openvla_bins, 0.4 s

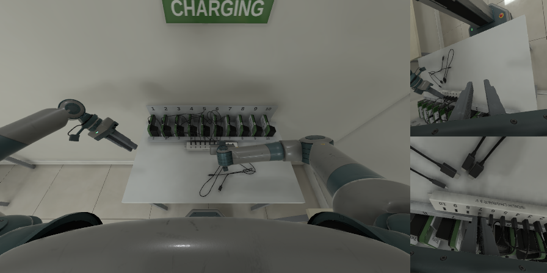R 90 42 862, 0 -18 98, -100 0 0, 8. L -352 53 665, 55 58 60, -83 31 46, 27. Base. Head 0 56. Camera 804, 0 -56 -83

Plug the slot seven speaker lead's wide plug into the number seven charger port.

128 132 134 128 128 128 0 128 128 128 128 128 128 53 128 128 128 128 128
